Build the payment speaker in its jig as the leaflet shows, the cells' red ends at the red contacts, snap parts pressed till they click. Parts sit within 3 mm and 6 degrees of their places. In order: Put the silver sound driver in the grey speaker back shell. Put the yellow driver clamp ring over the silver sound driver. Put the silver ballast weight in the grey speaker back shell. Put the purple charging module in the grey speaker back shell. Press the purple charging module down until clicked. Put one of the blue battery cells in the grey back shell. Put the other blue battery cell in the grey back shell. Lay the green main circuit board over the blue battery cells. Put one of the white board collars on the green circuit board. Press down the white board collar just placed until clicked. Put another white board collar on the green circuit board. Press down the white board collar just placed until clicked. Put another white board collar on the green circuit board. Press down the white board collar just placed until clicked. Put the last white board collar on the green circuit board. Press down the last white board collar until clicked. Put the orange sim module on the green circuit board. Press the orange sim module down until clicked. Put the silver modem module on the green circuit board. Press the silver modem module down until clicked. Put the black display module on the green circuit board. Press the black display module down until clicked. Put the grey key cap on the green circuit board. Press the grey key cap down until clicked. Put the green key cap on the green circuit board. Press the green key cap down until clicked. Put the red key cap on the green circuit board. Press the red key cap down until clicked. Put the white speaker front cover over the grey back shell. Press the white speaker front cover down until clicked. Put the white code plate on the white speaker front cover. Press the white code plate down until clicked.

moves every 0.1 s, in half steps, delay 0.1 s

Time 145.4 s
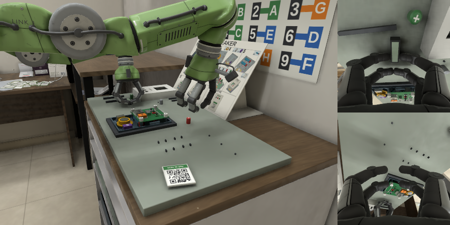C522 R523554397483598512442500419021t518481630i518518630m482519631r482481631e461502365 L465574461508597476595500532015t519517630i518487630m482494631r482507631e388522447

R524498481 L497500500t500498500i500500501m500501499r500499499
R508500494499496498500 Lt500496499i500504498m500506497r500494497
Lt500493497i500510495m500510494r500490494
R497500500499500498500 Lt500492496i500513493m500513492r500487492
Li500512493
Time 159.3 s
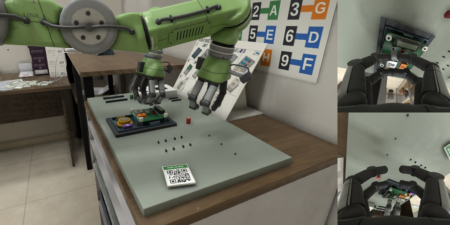C522 R527554395484598511445500417021t518481630i518518630m482519631r482481631e463501365 L484561426485598487566500425009t519512630i518488630m482494630r482506630e416503437

hold
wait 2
L496502501
L493504501
L493508501
L496510501
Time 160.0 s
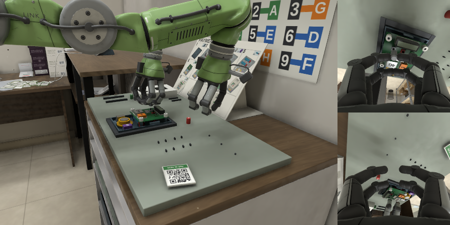C522 R527554395484598511445500417021t518481630i518518630m482519631r482481631e463501365 L484562426485598487566500425009t519512630i518488630m482494630r482506630e415504437

L498510501
L498510501t500496498i500508496m500508496r500492496
L497508500t500498500i500503499m500503499r500497499
L496506501t500501500i500499500m500499500r500501500
hold
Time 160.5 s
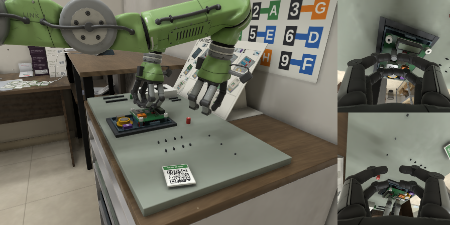C522 R527554395484598511445500417021t518481630i518518630m482519631r482481631e463501365 L484565426485598487566500425010t519513630i518487630m482494630r482506630e415506437

Lt500502499i500498499m500498499r500502499
Lt500502499i500498499m500498499r500502499
Lt500505500i500494500m500493500r500507500
Li500495501m500491501r500509501
Lt500501501i500498501
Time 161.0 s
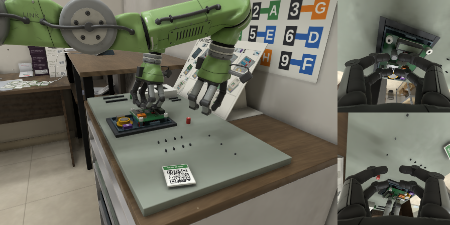C522 R527554395484598511445500417021t518481630i518518630m482519631r482481631e463501365 L483565426485598487566500425019t519517630i518483630m482489630r482511630e415506437

Li500501501
L497490500m500498500r500502500
L497482500
L497478500
L497480500t499497500i500503500m500503500r500497500
